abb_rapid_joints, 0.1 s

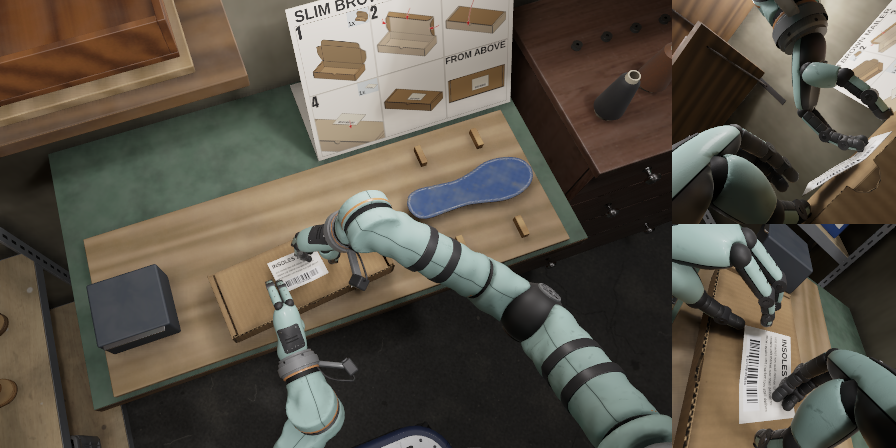R joints 60 15 -32 81 77 -101 26, 541 7 71, -6 -10 -99, 58 81 -12, 28, tips 13 18 104, 18 58 105, 4 60 105. L joints 14 15 -37 116 -41 -60 80, 504 93 79, 82 3 -57, -57 -1 -82, 18, tips 13 -23 104, 18 -53 106, 4 -54 105. Torso joints 257. Base. Camera 244 88 993, 35 -13 -93, -36 -93 0
T_ROB_R: MoveAbsJ [59.7,15.4,-31.8,81.2,77.5,-101.1,26.5], vmax, fine, tool0;
T_ROB_R: g_MoveTo 28.1;
T_ROB_R: Set_thumb [12.6,18.3,104.4];
T_ROB_R: Set_index [17.8,58.3,105.3];
T_ROB_R: Set_middle [3.7,59.8,105.1];
T_ROB_L: MoveAbsJ [14.1,15.1,-37.1,115.8,-40.6,-60.3,79.8], vmax, fine, tool0;
T_ROB_L: g_MoveTo 17.8;
T_ROB_L: Set_thumb [12.7,-23.1,104.2];
T_ROB_L: Set_index [17.7,-53.1,105.6];
T_ROB_L: Set_middle [3.6,-53.9,105.2];
Set_torso [257.0];
Set_base [0.0,0.0,0.0];

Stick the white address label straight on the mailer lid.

T_ROB_R: MoveAbsJ [59.5,15.0,-32.1,79.9,77.1,-100.7,25.7], vmax, fine, tool0;
T_ROB_R: g_MoveTo 37.2;
T_ROB_R: Set_thumb [12.9,18.7,104.1];
T_ROB_R: Set_index [18.8,69.6,106.5];
T_ROB_R: Set_middle [2.7,66.8,107.1];
T_ROB_L: MoveAbsJ [13.8,15.7,-36.7,116.3,-40.3,-60.1,79.6], vmax, fine, tool0;
T_ROB_L: g_MoveTo 15.9;
T_ROB_L: Set_thumb [12.7,-24.7,104.2];
T_ROB_L: Set_index [17.3,-53.2,105.6];
T_ROB_L: Set_middle [3.7,-54.0,105.2];
Set_base [0.1,0.0,0.0];
